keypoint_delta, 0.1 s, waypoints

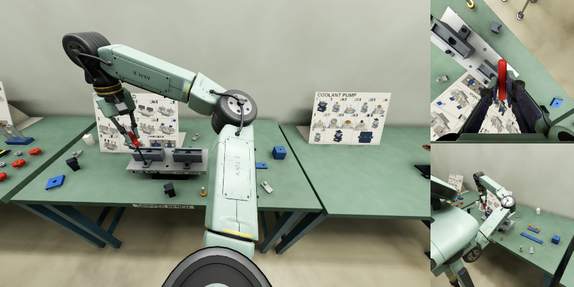R -286 300 390, 0 100 0, -75 0 -66, 15. Base. Head 1 41. Camera 538, 0 65 76, 100 0 0

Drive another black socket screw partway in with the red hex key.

R501508500487500490510500510 B500499500 E505500
